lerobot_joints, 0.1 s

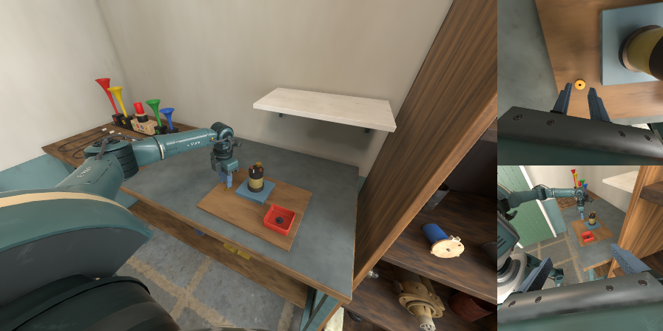R joints 32 56 4 114 -58 87 -39, 383 -227 356, 13 89 -43, 99 -11 7, 110. L joints 67 58 -73 75 -101 84 1, 507 424 58, -1 0 -100, -25 -97 0, 31. Torso joints 446. Base. Head 34 36. Camera 102 48 537, 67 45 -59, 55 -83 0
{"right_j1.pos": 31.7, "right_j2.pos": 56.5, "right_j3.pos": 4.2, "right_j4.pos": 114.2, "right_j5.pos": -57.8, "right_j6.pos": 87.4, "right_j7.pos": -39.3, "right_grip.pos": 100, "left_j1.pos": 66.6, "left_j2.pos": 58.4, "left_j3.pos": -73.1, "left_j4.pos": 74.9, "left_j5.pos": -100.9, "left_j6.pos": 84.1, "left_j7.pos": 0.6, "left_grip.pos": 28, "t1.pos": 446.3, "forward.pos": 0.0, "left.pos": 0.0, "turn_left.pos": 0.0, "pan.pos": 33.6, "tilt.pos": 36.2}

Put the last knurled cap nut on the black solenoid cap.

{"right_j1.pos": 31.6, "right_j2.pos": 56.5, "right_j3.pos": 4.3, "right_j4.pos": 114.2, "right_j5.pos": -57.8, "right_j6.pos": 87.4, "right_j7.pos": -39.4, "right_grip.pos": 100, "left_j1.pos": 64.5, "left_j2.pos": 57.4, "left_j3.pos": -73.6, "left_j4.pos": 73.2, "left_j5.pos": -101.6, "left_j6.pos": 81.4, "left_j7.pos": 0.0, "left_grip.pos": 31, "t1.pos": 446.3, "forward.pos": 0.0, "left.pos": 0.0, "turn_left.pos": 0.0, "pan.pos": 33.6, "tilt.pos": 36.2}
